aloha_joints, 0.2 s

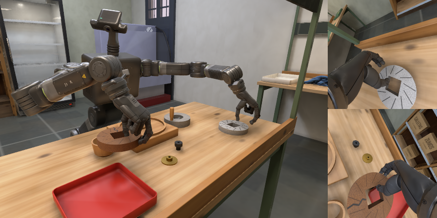R joints 90 46 -60 83 80 -85 0, 595 -261 118, -15 -9 -98, 83 54 -17, 30, tips 15 25 124, 25 71 125, 6 71 125, -10 43 56, -22 41 51. L joints 100 35 -88 63 63 -77 61, 695 302 57, -10 -7 -99, -85 -52 12, 47, tips 15 -16 124, 24 -78 125, 6 -78 126, -10 -41 66, -22 -39 60. Torso joints 178. Base. Camera 1059 -586 394, -68 66 -31, 70 72 1
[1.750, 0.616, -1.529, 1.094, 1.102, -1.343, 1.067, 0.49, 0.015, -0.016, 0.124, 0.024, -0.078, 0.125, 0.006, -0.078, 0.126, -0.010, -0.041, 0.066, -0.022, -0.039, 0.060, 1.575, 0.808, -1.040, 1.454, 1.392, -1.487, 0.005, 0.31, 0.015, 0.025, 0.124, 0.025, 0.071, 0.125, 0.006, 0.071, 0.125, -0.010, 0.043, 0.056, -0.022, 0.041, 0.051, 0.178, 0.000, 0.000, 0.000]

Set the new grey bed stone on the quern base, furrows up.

[1.749, 0.617, -1.529, 1.094, 1.102, -1.342, 1.068, 0.48, 0.015, -0.016, 0.125, 0.024, -0.078, 0.125, 0.006, -0.078, 0.126, -0.010, -0.041, 0.066, -0.021, -0.039, 0.060, 1.586, 0.777, -1.038, 1.246, 1.375, -1.470, -0.131, 0.16, 0.020, 0.064, 0.108, 0.021, 0.051, 0.119, 0.006, 0.053, 0.118, -0.010, 0.043, 0.055, -0.021, 0.041, 0.051, 0.178, 0.000, 0.000, 0.000]
